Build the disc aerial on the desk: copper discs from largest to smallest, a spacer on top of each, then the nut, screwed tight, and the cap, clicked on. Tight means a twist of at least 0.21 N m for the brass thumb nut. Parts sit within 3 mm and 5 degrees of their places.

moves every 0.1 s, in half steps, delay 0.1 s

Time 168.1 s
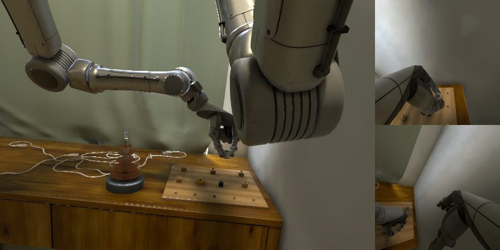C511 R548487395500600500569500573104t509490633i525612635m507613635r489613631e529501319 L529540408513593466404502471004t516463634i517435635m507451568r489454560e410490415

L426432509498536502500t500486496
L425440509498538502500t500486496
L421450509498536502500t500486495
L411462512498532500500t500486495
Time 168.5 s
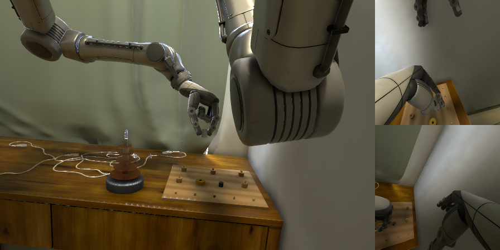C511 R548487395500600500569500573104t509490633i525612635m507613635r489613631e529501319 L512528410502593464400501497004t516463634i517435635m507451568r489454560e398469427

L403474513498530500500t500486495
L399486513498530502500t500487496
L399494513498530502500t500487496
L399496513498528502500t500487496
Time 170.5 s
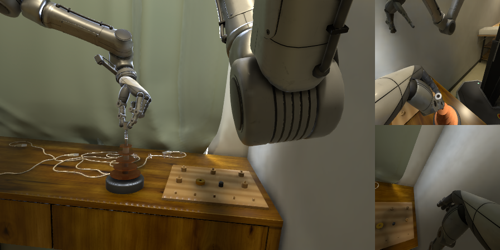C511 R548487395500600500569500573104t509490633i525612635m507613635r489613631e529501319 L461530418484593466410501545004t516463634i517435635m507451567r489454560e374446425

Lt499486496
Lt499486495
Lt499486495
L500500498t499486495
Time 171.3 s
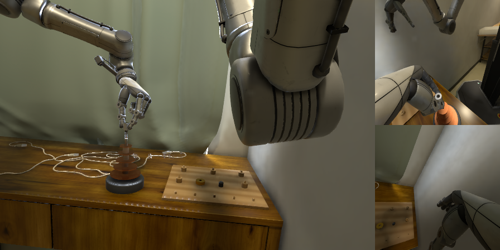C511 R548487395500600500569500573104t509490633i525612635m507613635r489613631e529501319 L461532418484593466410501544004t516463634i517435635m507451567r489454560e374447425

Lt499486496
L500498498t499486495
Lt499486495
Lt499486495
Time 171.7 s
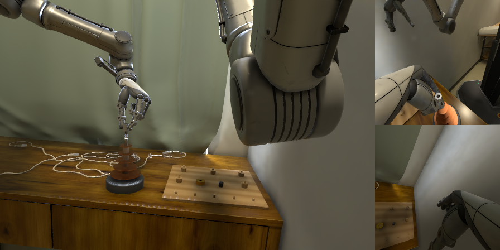C511 R548487395500600500569500573104t509490633i525612635m507613635r489613631e529501319 L461532418484593466410501544004t516463634i517435635m507451567r489454560e374447425

L500506498t499487496
L500516496t499487496
L500522496t499486496
L500524498t498486496
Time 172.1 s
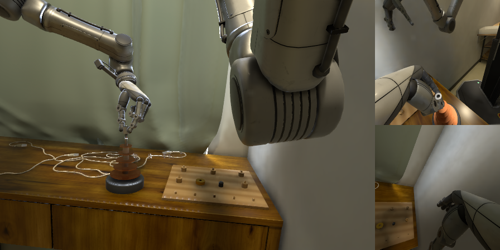C511 R548487395500600500569500573104t509490633i525612635m507613635r489613631e529501319 L461535418484593466410501545004t516463634i517435635m507451567r489454560e374449424

L500520498t498486495
L500514496t498486495
L500506498t498486495
Lt498486496
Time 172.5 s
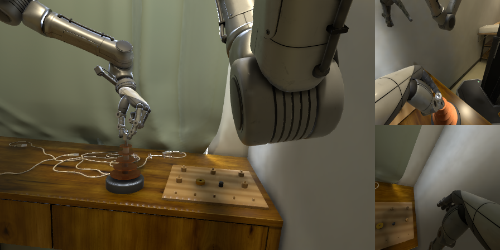C511 R548487395500600500569500573104t509490633i525612635m507613635r489613631e529501319 L461539418484593466410501544004t516463634i517435635m507451567r489454560e375452424

Lt498486496
L502498496t498486495i502514495
Lt498486495
L500506496t498486495
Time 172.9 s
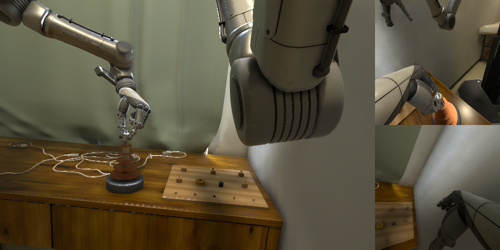C511 R548487395500600500569500573104t509490633i525612635m507613635r489613631e529501319 L461539418484593466410501545004t516463634i517435635m507451567r489454560e375452424

L500514498t498486496
L500518498t498486496
L500516498t498486496
L500508498t498486495i502513496
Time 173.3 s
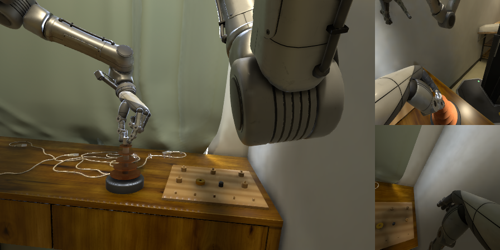C511 R548487395500600500569500573104t509490633i525612635m507613635r489613631e529501319 L461543418484593466410501545004t516463634i517435635m507451567r489454560e376454424

L500502496t498486495
Lt498486495
Lt498486495
Lt498486495
Lt498487496
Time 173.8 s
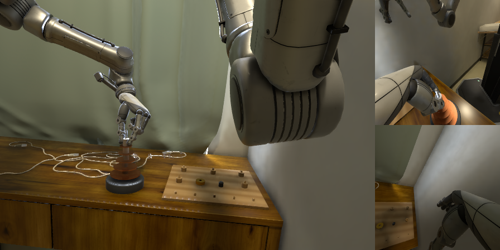C511 R548487395500600500569500573104t509490633i525612635m507613635r489613631e529501319 L461543418484593466410501545004t516463634i517435635m507451567r489454560e376455423

Lt498487496
Lt498487496
Lt498489497i502511497
Lt499496499i501504499
Lt500500499i500499500
Lt500501500
Li500499500
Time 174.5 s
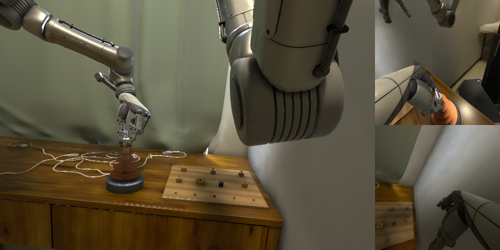C511 R548487395500600500569500573104t509490633i525612635m507613635r489613631e529501319 L461543418484593466410501545006t516465634i517433636m507451567r489454560e376455423

Lt500501500i500499500
Lt499502500i499498500
Lt499503500i499497500
Lm500500502r500501502
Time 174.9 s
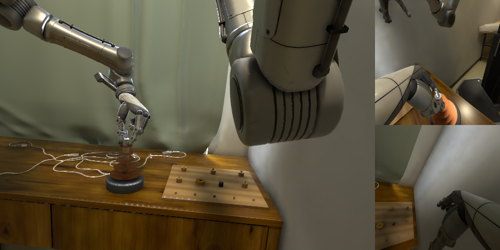C511 R548487395500600500569500573104t509490633i525612635m507613635r489613631e529501319 L461543418484593466410501545009t516467634i516431636m507451567r489454560e376455423

Lt500502500i500498500m500501505r500501506
Lt500502500m500503506r500501506
Lm500500506r500501506
L500496498m500500503r500501505
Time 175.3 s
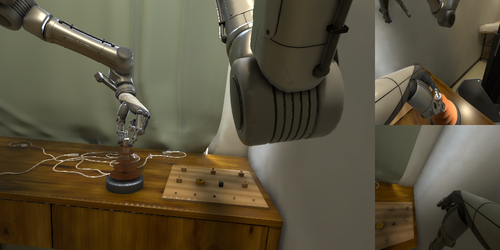C511 R548487395500600500569500573104t509490633i525612635m507613635r489613631e529501319 L461543418484593466410501545012t515469634i516429636m507453574r489455567e376455423

L500480498t499504500i500496500m500500502r500501504
L502460498t499508500i500493500m500500502r500501503
L510436503i500493500m500500502e499462512
L523422508m500500502e508460517
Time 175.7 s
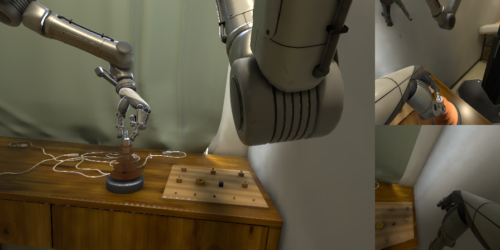C511 R548487395500600500569500573104t509490633i525612635m507613635r489613631e529501319 L462535419484593466410501544022t514476634i517423636m507453576r489456571e375449425

L555442513504500498500m500500502e530488521
L588474514508500495500m500500502
L602498515510500495500m500500502
L604510515510498495500m500500502
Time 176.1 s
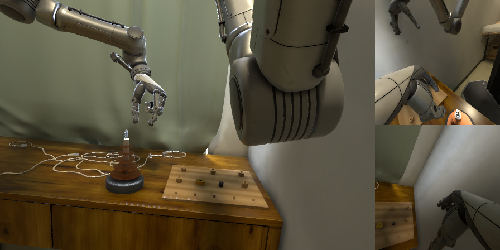C511 R548487395500600500569500573104t509490633i525612635m507613635r489613631e529501319 L478528422486595471411501545024t514477634i517421636m507453579r489457571e385452429

L599524511510498495500
L591540510509500493500
L585554510509500493500
L581564511510498495500
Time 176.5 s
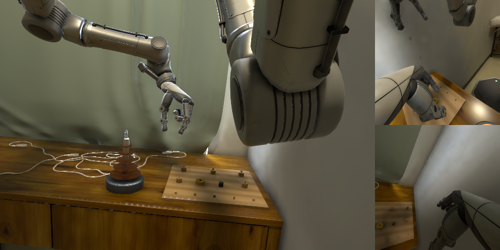C511 R548487395500600500569500573104t509490633i525612635m507613635r489613631e529501319 L499537426490596476410501544024t514477634i517421636m507453580r489457571e402463431

L579568511510498495500
L577570509510500495500
L571574508510500495500
L561576506510498495500
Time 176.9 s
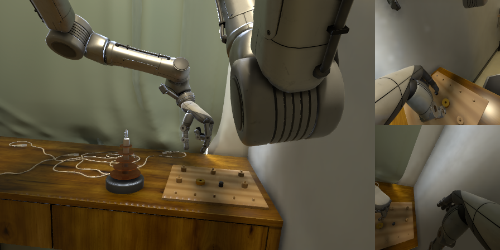C511 R548487395500600500569500573104t509490633i525612635m507613635r489613631e529501319 L516552429492598481410502544024t514477634i517421636m507453580r489457571e419474428

L539566504
L516550501e537520485
L502530498
hold
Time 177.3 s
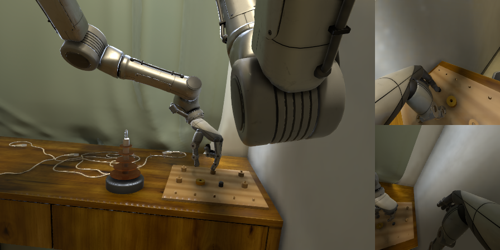C511 R548487395500600500569500573104t509490633i525612635m507613635r489613631e528501319 L521563430494598483410502544024t514477634i517421636m507453580r489457571e428479425

L498500496502500500500
hold
hold
hold
hold
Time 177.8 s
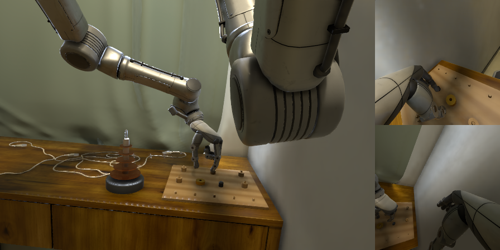C511 R548487395500600500569500573104t509490633i525612635m507613635r489613631e529501319 L521564430494598484410501544024t514477634i517421636m507453580r489457571e427479425

hold
L500498496
hold
L497502492500494500500
L493508485500488500500
L488512479500482500500
L488514477500478500500
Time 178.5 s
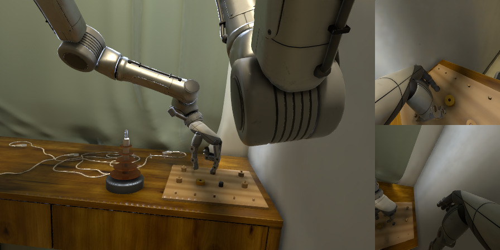C511 R548487395500600500569500573104t509490633i525612635m507613635r489613631e529501319 L520565428495598483408501538024t514477634i517421636m507453580r489457571e423481424

L490518479502482500500
L493520485502490500500
L497524490500494498500
L497526494
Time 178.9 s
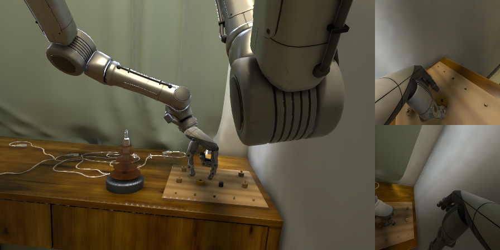C511 R548487395500600500569500573104t509490633i525612635m507613635r489613631e529501319 L518569425496598483404501527024t514477634i517421636m507453580r489457571e420484421

L498516498
L500504498
hold
Lt500499500i500502500
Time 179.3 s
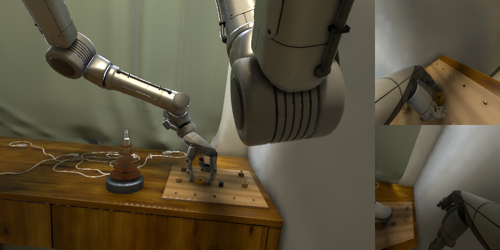C511 R548487395500600500569500573104t509490633i525612635m507613635r489613631e529501319 L518573425497598483404502527024t514477634i517421636m507453580r489457571e420485420

Lt501496500i500506499
hold
Lt501496500i500505500
Lt501497500i500503500
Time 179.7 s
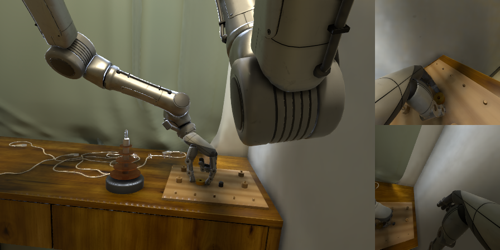C511 R548487395500600500569500573104t509490633i525612635m507613635r489613631e529501319 L518573425497598483404502527017t515473634i517427635m507453580r489457571e420485420

Lt501497500i500503500
Lt501497500i500504500
Lt501497500
Lt500499500i500501500
Lt500494498i500505498m500500499r500500499
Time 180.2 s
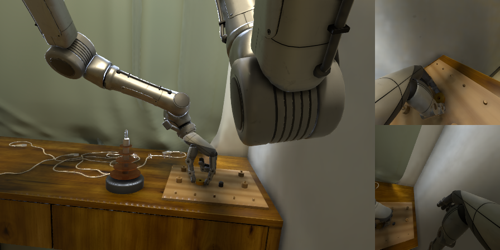C511 R548487395500600500569500573104t509490633i525612635m507613635r489613631e529501319 L518573425497598483404502527014t515471634i517429636m507453580r489457571e420485420

Lt501489497i501511497m500500496r500500497
Lt501487496i502513496
Lt501488497m500500496r500500497
L500492496t501487497i502513496m500500497r500500497
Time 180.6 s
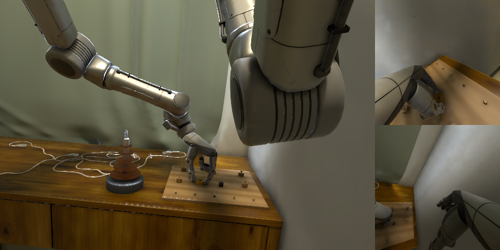C511 R548487395500600500569500573104t509490633i525612635m507613635r489613631e529501319 L518573425497598483404502527012t515469633i517430635m507453576r489457568e420485420

L500484496t501487497m500500497r500500497
L500476498t501487497m500500497r500500497
L500468498t501487497m500500497r500499497
L500464498t501487497m500500497r500499497
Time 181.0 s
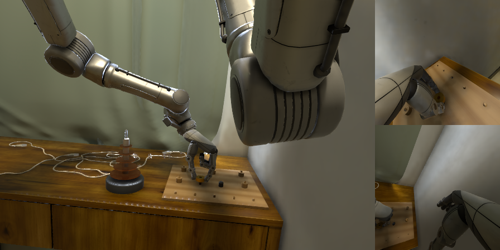C511 R548487395500600500569500573104t509490633i525612635m507613635r489613631e529501319 L518568425497598483404502527012t515470634i517431635m507453572r489456564e419484421

L500466498t501487497m500500497r500499497
L500478498t501487497m500499497
L500490498t501487497r500499498
Lt501487497r500498499
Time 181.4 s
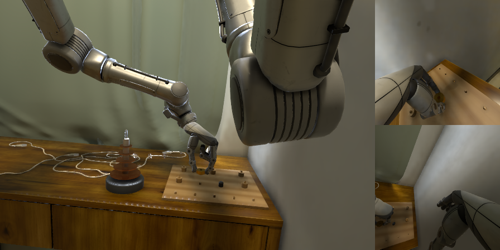C511 R548487395500600500569500573104t509490633i525612635m507613635r489613631e529501319 L518564425497598483404502527012t515470634i517431635m507452568r489455561e417482423

Lt501487497m500499499
L500496496t501487496
L491486495500502500500t501487496
L482470496t501487496
L465448493500504500500t500487497
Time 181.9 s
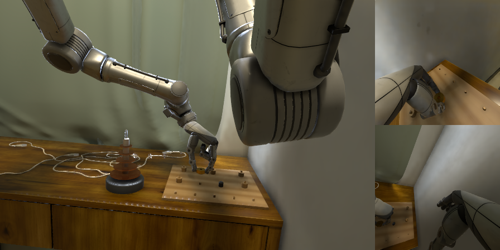C511 R548487395500600500569500573104t509490633i525612635m507613635r489613631e529501319 L517562424497598483404502527012t515469634i517431635m507451567r489453561e415480423

L451428492500506500500t500487497
L443418491500508500500t500487497e442444525
L441414489500508502500t500487497
L439414488498508502500t500487497
